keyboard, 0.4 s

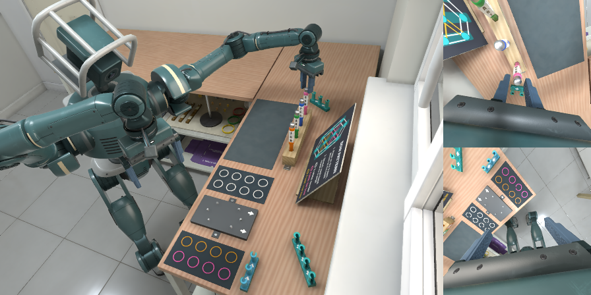R -225 538 503, 0 100 0, -81 0 -59, 110. L 237 701 1014, 0 100 0, -48 0 88, 30. Base. Camera 1638, -9 69 72, 99 13 0

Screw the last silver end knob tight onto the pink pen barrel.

L> a13 r39 w6 z30
